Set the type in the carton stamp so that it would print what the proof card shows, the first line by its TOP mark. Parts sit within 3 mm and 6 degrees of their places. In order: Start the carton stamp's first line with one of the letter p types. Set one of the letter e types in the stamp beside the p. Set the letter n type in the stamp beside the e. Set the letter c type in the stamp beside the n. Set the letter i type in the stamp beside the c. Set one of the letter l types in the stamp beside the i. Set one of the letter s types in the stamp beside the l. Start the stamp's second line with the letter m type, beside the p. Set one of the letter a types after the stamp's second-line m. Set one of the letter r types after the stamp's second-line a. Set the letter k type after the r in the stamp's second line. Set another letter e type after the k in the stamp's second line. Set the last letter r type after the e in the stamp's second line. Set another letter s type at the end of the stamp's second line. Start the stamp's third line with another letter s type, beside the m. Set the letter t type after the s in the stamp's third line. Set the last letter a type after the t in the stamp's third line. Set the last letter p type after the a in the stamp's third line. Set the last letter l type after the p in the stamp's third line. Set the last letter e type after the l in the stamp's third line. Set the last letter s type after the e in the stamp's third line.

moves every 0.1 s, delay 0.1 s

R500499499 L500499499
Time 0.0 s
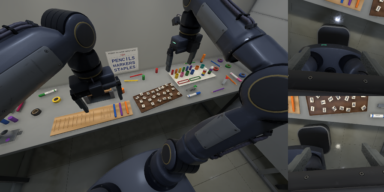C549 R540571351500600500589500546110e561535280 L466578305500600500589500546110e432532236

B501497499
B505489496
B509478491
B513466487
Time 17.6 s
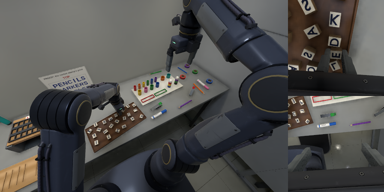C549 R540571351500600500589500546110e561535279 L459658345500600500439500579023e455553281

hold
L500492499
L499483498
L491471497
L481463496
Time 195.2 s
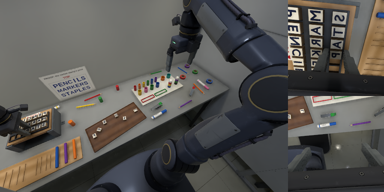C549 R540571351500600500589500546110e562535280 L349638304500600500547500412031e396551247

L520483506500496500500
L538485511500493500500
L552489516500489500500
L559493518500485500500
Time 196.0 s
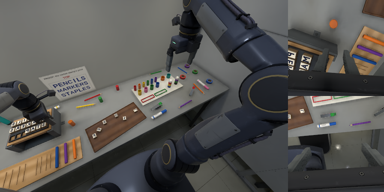C549 R540571351500600500589500546110e561535280 L387631316499600500576500434031e410542248

L562502519501475500500e523495515
L561503519501476500500
L562504519500475499500
L560505519500476499500
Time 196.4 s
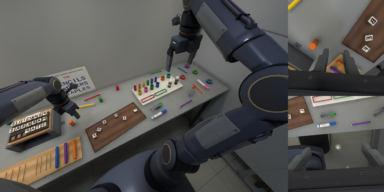C549 R540571351500600500589500546110e561535280 L413632325499600500594501465031e420540255

L562506520500475499500
L561506519500475500500
L561507519501475500500
L560509519501476500500
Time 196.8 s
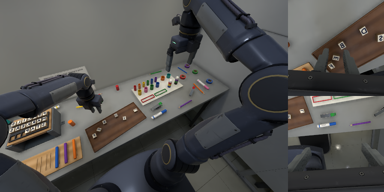C549 R540571351500600500589500546110e561535280 L439635334499600500600501501031e432542265

L561511519500476499500
L560512519500477499500
L558514518501479499500
L557518517501482500500
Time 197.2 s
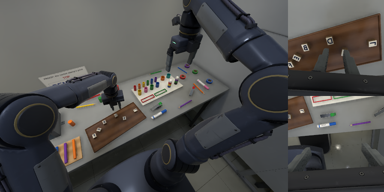C549 R540571351500600500589500546110e561535279 L466640343500600500593501535031e449548276

L547521515501486500500
L538523512501489499500
L522519507501494499500
L511515502500497499500
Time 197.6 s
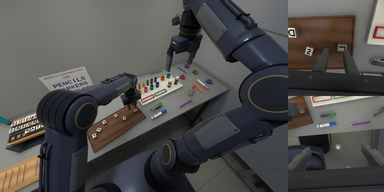C549 R540571351500600500589500546110e561535279 L485649349499600500585500553031e461556283

L503507500
hold
L499499499
hold
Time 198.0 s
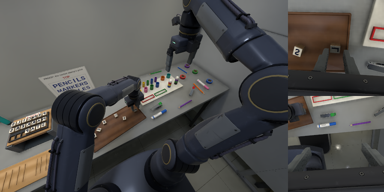C549 R540571351500600500589500546110e561535279 L486652349500600500584500554031e462557284

hold
hold
L498499499
hold
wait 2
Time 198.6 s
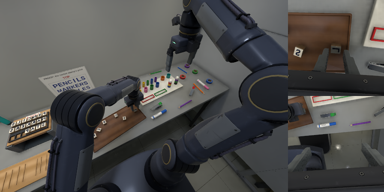C549 R540571351500600500589500546110e561535279 L486652349500600500584500554031e461557284

L500507498
L500514497
L499515498
L499510499
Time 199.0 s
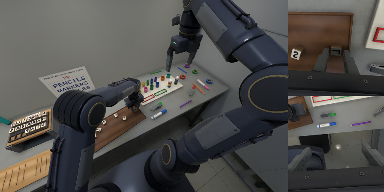C549 R540571351500600500589500546110e561535279 L486657349500600500584500554031e462558285

L500505499
L500501498
hold
hold
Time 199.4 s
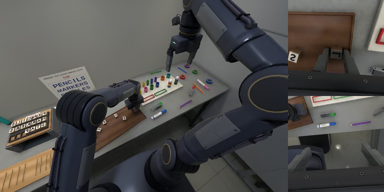C549 R540571351500600500589500546110e561535279 L486658349500600500584500554031e462559286

L500499499501501500469
hold
L500499499500500500500
hold
hold
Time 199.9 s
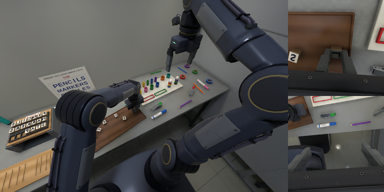C549 R540571351500600500589500546110e561535279 L486658349500600500584500554023e462559286

L499499499
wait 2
L500492499
L498484498
L491473496
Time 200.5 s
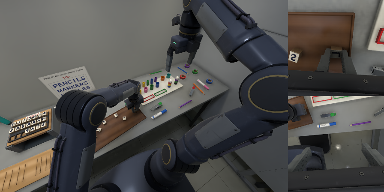C549 R540571351500600500589500546110e561535279 L486656349500600500584500554023e461557285

L480466492500501500500
L464467487500504500500
L451474482500507500500
L443479480500511500500
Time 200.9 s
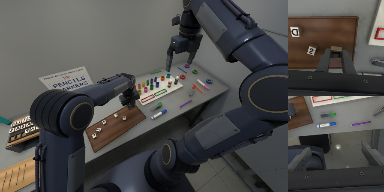C549 R540571351500600500589500546110e561535279 L474643345500600501586500550023e451548276

L443483480499515501500
L441485479499519501500
L441487479500522500500
L441489479500523500500
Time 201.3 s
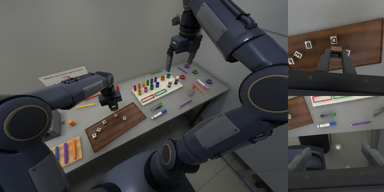C549 R540571351500600500589500546110e561535279 L450636337500600500596500528023e435542266

L440490479500524501500
L441491479500524501500
L442492479500524500500
L440492479500525500500
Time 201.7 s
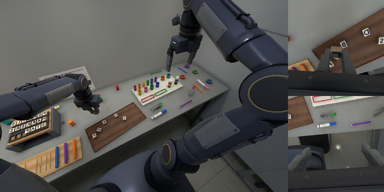C549 R540571351500600500589500546110e561535280 L425632328500600501600500493023e422540255

L441493480500525501500
L442494480500524501500
L442495479500524501500
L440495479500524500500
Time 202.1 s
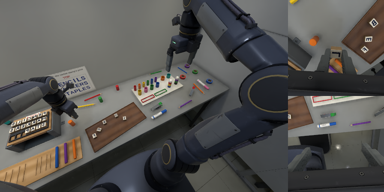C549 R540571351500600500589500546110e561535280 L399630319500600500591500458023e413541247

L441496480500524500500
L441497480500524501500
L441497479500524501500
L442498479500522501500e484509501
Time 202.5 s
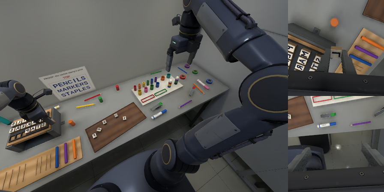C549 R540571351500600500589500546110e561535280 L373628311500600500570500429023e405544244

L443500480500518501500
L449502482500514501500
L456504484500511500500
L472505490500507500500
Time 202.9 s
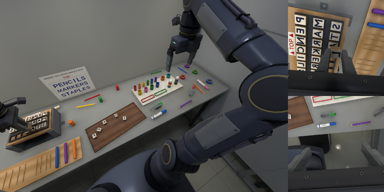C549 R540571351500600500589500546110e562535280 L350629303500600500551500414023e398549245

L483506494
L494503498
L499500499
L501499499
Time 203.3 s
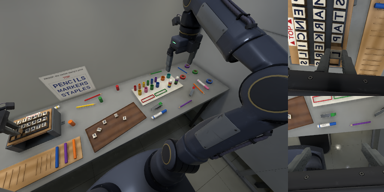C549 R540571351500600500589500546110e562535280 L344631301500600500547500412023e395551246

hold
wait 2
L502499500
hold
hold
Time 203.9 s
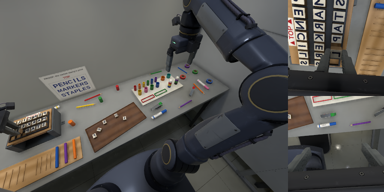C549 R540571351500600500589500546110e561535280 L344631301500600500547500412023e396551246

hold
L501507500
L500514500
L500515500
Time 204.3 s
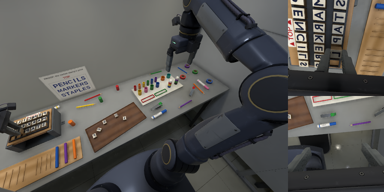C549 R540571351500600500589500546110e561535280 L344634301500600500547500412023e395551247

L500511499
L501512499
L501512499
L501511499
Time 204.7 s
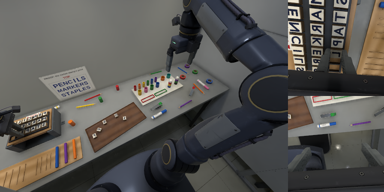C549 R540571351500600500589500546110e561535280 L343638301500600500547500412023e394552247

hold
L501505499
L501501499
hold
hold
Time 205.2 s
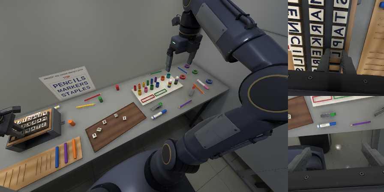C549 R540571352500600500589500546110e561535280 L344638301500600500547500412023e394552247

hold
L501501500500501500510
L501501500500501500508
hold
hold
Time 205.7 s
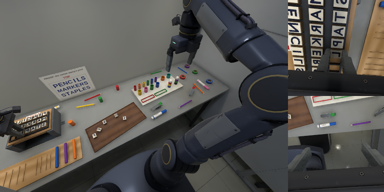C549 R540571351500600500589500546110e561535280 L344638301500600500547500412023e394552247

hold
hold
hold
hold
hold
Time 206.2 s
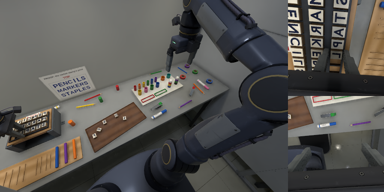C549 R540571351500600500589500546110e562535280 L344638301500600500546500411031e394552247

L500492499500499500500
L503486499500498500500
L518482501500496500500
L534483504500494500500
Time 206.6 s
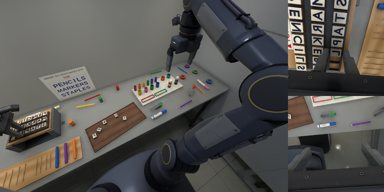C549 R540571351500600500589500546110e562535280 L347634301500600500549500413031e397550246

L547488507500490500500
L556495508500486500500
L559499508500484500500
L558501508500483500500
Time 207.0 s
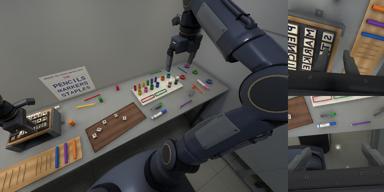C549 R540571351500600500589500546110e561535280 L369631305500600500565500424031e405543242

L559504508500483500500
L560506508500483499500
L558507508500482499500
L557509507500482500500
